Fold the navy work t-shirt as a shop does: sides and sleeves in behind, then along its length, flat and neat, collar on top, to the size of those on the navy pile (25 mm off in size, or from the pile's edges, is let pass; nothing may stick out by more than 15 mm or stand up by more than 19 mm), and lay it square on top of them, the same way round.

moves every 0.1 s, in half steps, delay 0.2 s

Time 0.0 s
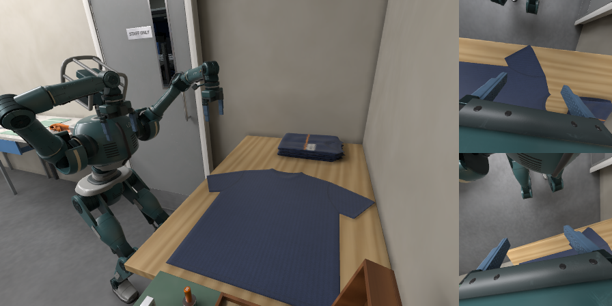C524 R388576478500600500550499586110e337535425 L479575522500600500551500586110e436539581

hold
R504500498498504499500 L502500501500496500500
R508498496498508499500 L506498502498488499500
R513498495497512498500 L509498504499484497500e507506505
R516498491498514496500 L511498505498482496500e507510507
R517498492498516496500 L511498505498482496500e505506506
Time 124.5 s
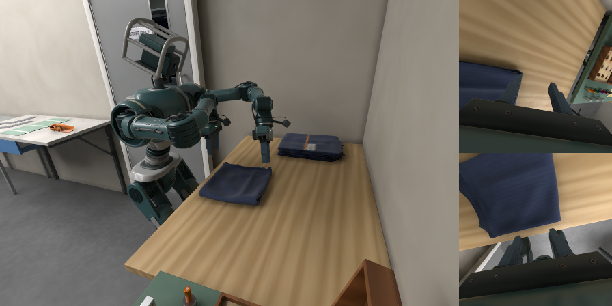C524 R477604488500600500460500408056e463555415 L530600446500585448471450418055e523554549

L533470448464492499500
L535466453464492499500
L534464458465490498500
L535462463466490496500
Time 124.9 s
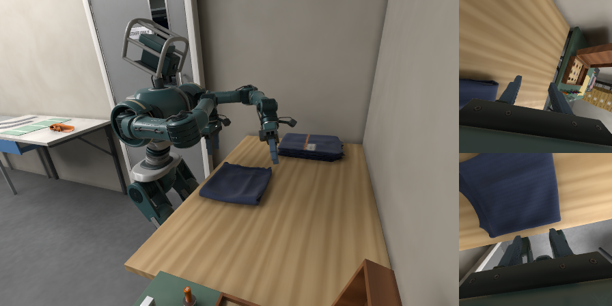C524 R477604488500600500460500408056e463555415 L537593435504569428476430432055e523558549

L533462467468492497500
L532464471471492497500
L531464475472492498500
L528466480475492497500
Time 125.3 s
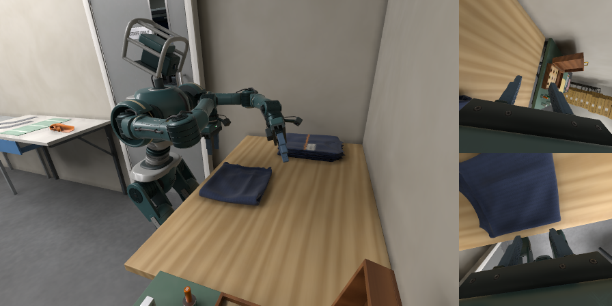C524 R477604488500600500460500408056e463555415 L544585429510551415478417448055e524562549

L527468485476494496500
L522472489481494496500
L520478492484496499500
L512486496489498498500
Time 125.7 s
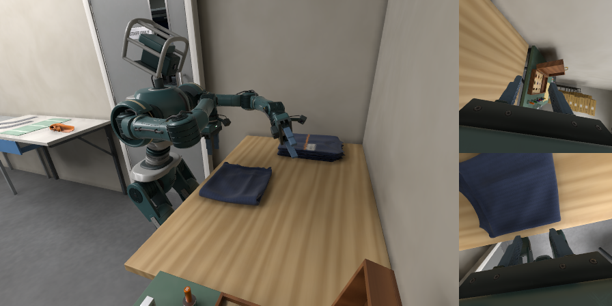C524 R477604488500600500460500408056e463555415 L549578426515537408479411460055e523564549

L504496498
hold
hold
hold
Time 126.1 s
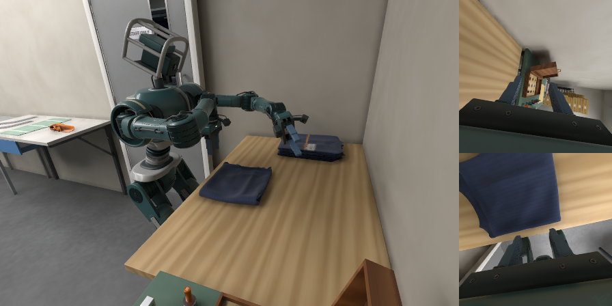C524 R477604488500600500460500408056e463555415 L550577425515534407478410463055e523565549

hold
L500498500
L498496499497500501500
L494494498497502501500e501494503
L491492496494506501500e501494498
L488486492493508500500e499496502
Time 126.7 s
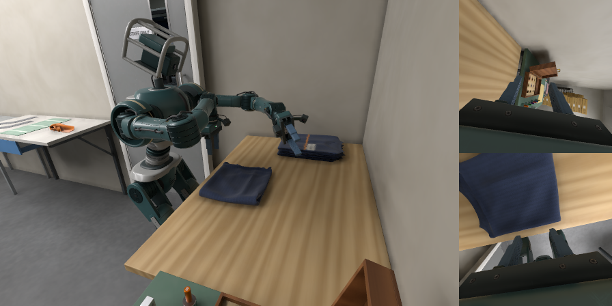C524 R477604488500600500460500408056e463555415 L550577425515533407478409464055e523565549

L487484491491508499500e499502497
L484476491488508499500e500502500
L486472493486508500500e499504504
L488468492482508498500e499502504
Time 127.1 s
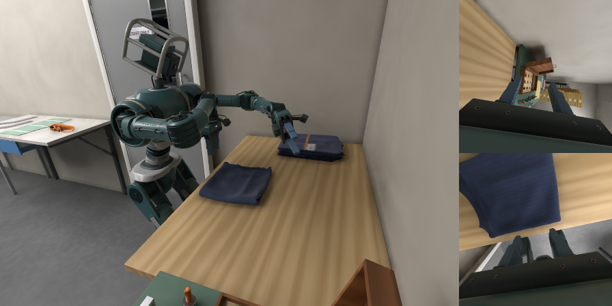C524 R477604488500600500460500408056e463555415 L546572423509525404476407473055e523565549

L490468493481506496500e501502498
L495464494480504498500e501500498
L499460494480502498500e499504502
L505458496480498498500e499506502
